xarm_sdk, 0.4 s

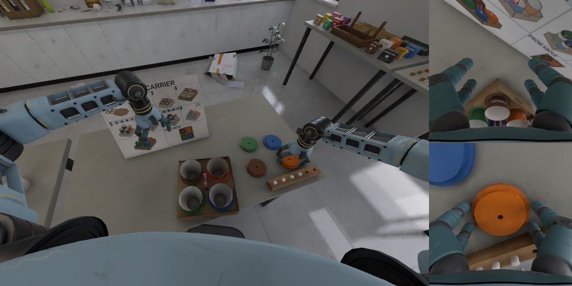R 477 -312 19, 0 0 -100, -9 -100 0, 88, tips 19 -52 131, 19 52 131, -19 52 131, -19 -52 131. L 464 278 152, 0 0 -100, 83 -55 0, 79, tips 19 48 131, 19 -47 131, -19 -48 131, -19 48 131. Base. Head 6 56. Camera 125 7 631, 55 6 -83, 10 -100 0
right.set_servo_cartesian([477.3, -312.2, 19.0, 179.9, 0.1, -4.9])
right.set_gripper_position(666)
right.move_thumb(18.6, -51.8, 130.8)
right.move_index(18.6, 51.9, 130.9)
right.move_middle(-18.6, 52.1, 131.4)
right.move_ring(-18.6, -51.8, 130.8)
left.set_servo_cartesian([463.6, 278.4, 152.0, 179.9, 0.0, 56.4])
left.set_gripper_position(600)
left.move_thumb(18.7, 47.7, 130.9)
left.move_index(18.6, -47.4, 131.1)
left.move_middle(-18.6, -47.6, 131.1)
left.move_ring(-18.6, 48.0, 131.2)
base.move(0.0, 0.0, 0.0)
head.move(5.7, 56.2)

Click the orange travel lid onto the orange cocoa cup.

right.set_servo_cartesian([476.8, -312.4, 18.9, 179.9, 0.1, -4.9])
right.set_gripper_position(471)
right.move_thumb(18.6, -40.4, 130.9)
right.move_index(18.6, 41.0, 131.0)
right.move_middle(-18.6, 41.1, 130.4)
right.move_ring(-18.6, -40.9, 131.0)
left.move_thumb(18.7, 47.5, 130.9)
left.move_index(18.6, -48.3, 131.0)
left.move_middle(-18.6, -48.6, 131.0)
left.move_ring(-18.6, 47.7, 131.3)
base.move(-0.3, 0.1, 0.0)
